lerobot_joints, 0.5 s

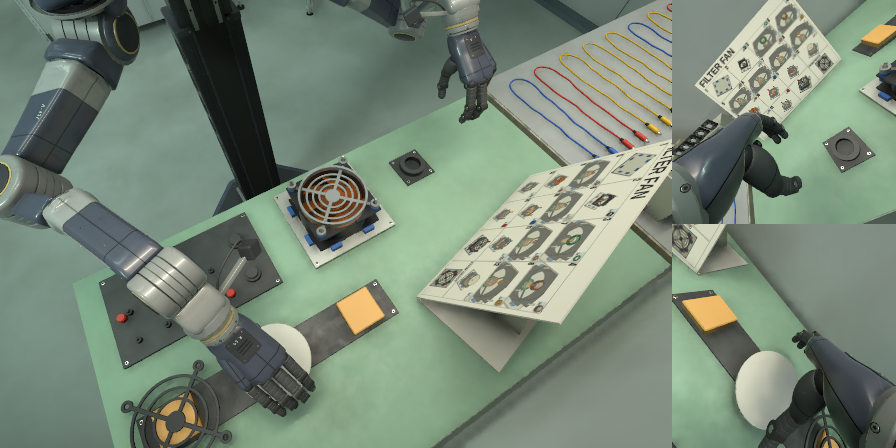R joints 38 78 -79 66 70 -58 7, 661 -205 59, 0 0 -100, 94 35 0, 96, tips 14 -35 108, 21 129 108, 4 127 111, -14 124 109, -31 119 90. L joints 77 58 -52 118 59 -99 15, 423 349 146, 1 0 -100, -100 0 -1, 62, tips 15 -8 124, 23 -85 125, 6 -85 125, -10 -40 66, -22 -39 60. Torso joints 550. Base. Camera 785 -153 680, -40 24 -88, 51 86 0
{"right_j1.pos": 38.5, "right_j2.pos": 77.7, "right_j3.pos": -79.2, "right_j4.pos": 66.3, "right_j5.pos": 70.4, "right_j6.pos": -57.8, "right_j7.pos": 6.6, "right_grip.pos": 100, "right_thumb_x.pos": 14.4, "right_thumb_y.pos": -34.9, "right_thumb_z.pos": 107.8, "right_index_x.pos": 21.4, "right_index_y.pos": 128.9, "right_index_z.pos": 108.0, "right_middle_x.pos": 4.3, "right_middle_y.pos": 126.8, "right_middle_z.pos": 110.8, "right_ring_x.pos": -13.5, "right_ring_y.pos": 123.9, "right_ring_z.pos": 108.8, "right_little_x.pos": -31.0, "right_little_y.pos": 119.4, "right_little_z.pos": 89.5, "left_j1.pos": 77.4, "left_j2.pos": 57.9, "left_j3.pos": -51.6, "left_j4.pos": 117.6, "left_j5.pos": 58.5, "left_j6.pos": -99.4, "left_j7.pos": 14.5, "left_grip.pos": 64, "left_thumb_x.pos": 14.9, "left_thumb_y.pos": -8.3, "left_thumb_z.pos": 124.4, "left_index_x.pos": 23.4, "left_index_y.pos": -85.1, "left_index_z.pos": 125.4, "left_middle_x.pos": 5.8, "left_middle_y.pos": -84.9, "left_middle_z.pos": 125.5, "left_ring_x.pos": -10.2, "left_ring_y.pos": -40.5, "left_ring_z.pos": 66.0, "left_little_x.pos": -21.7, "left_little_y.pos": -38.9, "left_little_z.pos": 59.8, "t1.pos": 550.4, "forward.pos": 0.0, "left.pos": 0.0, "turn_left.pos": 0.0}

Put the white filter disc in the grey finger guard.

{"right_j1.pos": 38.1, "right_j2.pos": 74.8, "right_j3.pos": -80.3, "right_j4.pos": 65.4, "right_j5.pos": 68.0, "right_j6.pos": -55.4, "right_j7.pos": 6.9, "right_grip.pos": 100, "right_thumb_x.pos": 15.1, "right_thumb_y.pos": -33.1, "right_thumb_z.pos": 108.9, "right_index_x.pos": 21.0, "right_index_y.pos": 127.5, "right_index_z.pos": 108.7, "right_middle_x.pos": 3.8, "right_middle_y.pos": 126.8, "right_middle_z.pos": 111.1, "right_ring_x.pos": -12.1, "right_ring_y.pos": 126.2, "right_ring_z.pos": 108.5, "right_little_x.pos": -29.6, "right_little_y.pos": 121.8, "right_little_z.pos": 87.0, "left_j1.pos": 77.4, "left_j2.pos": 57.9, "left_j3.pos": -51.6, "left_j4.pos": 117.6, "left_j5.pos": 58.5, "left_j6.pos": -99.4, "left_j7.pos": 14.5, "left_grip.pos": 64, "left_thumb_x.pos": 15.0, "left_thumb_y.pos": -8.3, "left_thumb_z.pos": 124.4, "left_index_x.pos": 23.4, "left_index_y.pos": -85.0, "left_index_z.pos": 125.5, "left_middle_x.pos": 5.8, "left_middle_y.pos": -85.1, "left_middle_z.pos": 125.5, "left_ring_x.pos": -10.3, "left_ring_y.pos": -40.4, "left_ring_z.pos": 65.9, "left_little_x.pos": -21.6, "left_little_y.pos": -39.2, "left_little_z.pos": 59.2, "t1.pos": 550.4, "forward.pos": -0.1, "left.pos": 0.0, "turn_left.pos": 0.0}
